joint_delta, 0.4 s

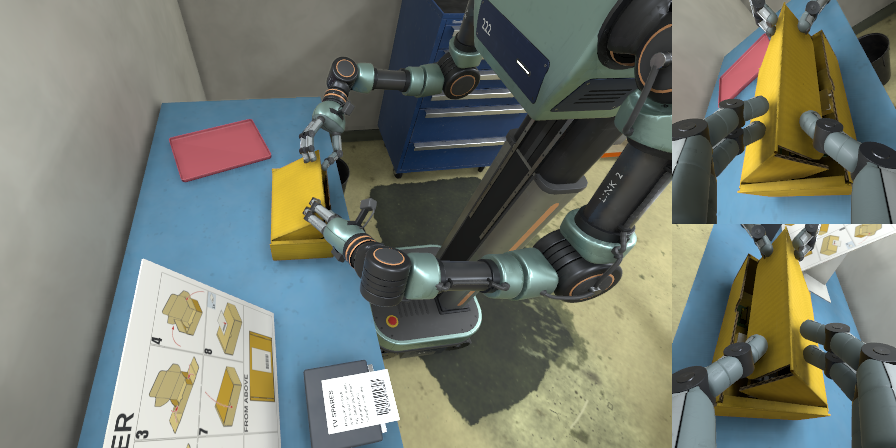R joints -13 7 110 69 -70 -27, 424 -69 129, 35 85 -40, 78 -2 63, 27, tips 0 -22 145, 12 21 146, -12 23 147. L joints -10 12 107 75 -73 -28, 430 88 130, 29 -87 -40, -78 3 -63, 26, tips 0 22 146, 12 -20 146, -12 -22 147. Torso joints 783. Base. Camera 495 501 662, -13 -58 -81, -99 14 6

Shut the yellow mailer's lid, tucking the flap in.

R459493469554567327498t500501500i500500500m500497499 L460494472547562332497t500499500i500501500m500503499 B500500500
